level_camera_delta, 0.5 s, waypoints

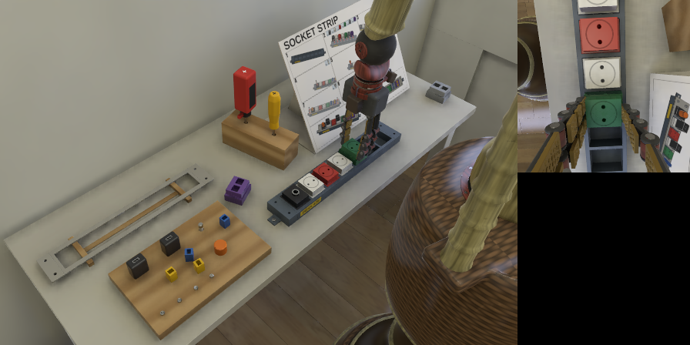R 240 812 884, -1 100 1, -68 -1 73, 47. Base. Camera 879, 0 72 69, 100 0 0

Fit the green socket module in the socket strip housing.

R500513500500500500491 B500500500
